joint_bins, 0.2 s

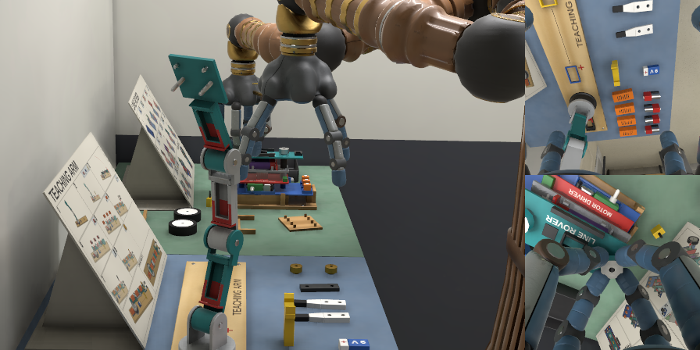R joints -43 80 95 115 -79 -89 -60, 598 -351 146, 0 0 -100, 98 -21 0, 18, tips 0 -20 178, 18 -1 178, 1 18 178, -19 0 178. L joints 75 88 -81 135 95 -97 99, 480 333 287, 0 0 -100, -78 -63 0, 195, tips 0 110 179, 110 0 179, 0 -110 179, -110 0 179. Torso joints 395. Base. Camera 506 1751 652, 2 -96 -27, -100 -2 2

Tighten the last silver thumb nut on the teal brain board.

128 134 132 128 124 134 202 4 128 128 128 128 129 129 127 128 129 128 127 128 128 128 128 128 128 128 128 255 128 128 128 128 128 128 128 128 128 128 128 128 127 128 128 128
